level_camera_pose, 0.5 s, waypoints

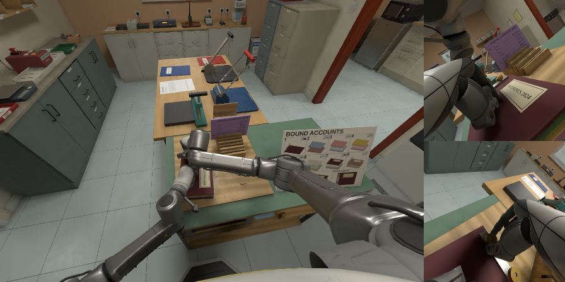R -119 662 498, 0 100 0, -52 0 85, 8, tips 16 35 134, 18 70 135, 7 47 71, -11 44 62. L -80 674 398, 14 81 56, -20 58 -79, 0, tips 22 -48 87, 21 -48 133, 7 -47 80, -11 -43 71. Base. Head -10 48. Camera 1604, 0 74 67, 100 0 0
R470666375500600500448500585008t500500500i500500500m500500500r500500500 L480668349514581556480558421000t500500500i500500500m500500500r500500500 B500500500 E500500

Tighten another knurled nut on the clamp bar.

R470666375500600500448500585012t500496500i500504500m500500502r500499501 L480671349514582555479557420000i500509496 E499500
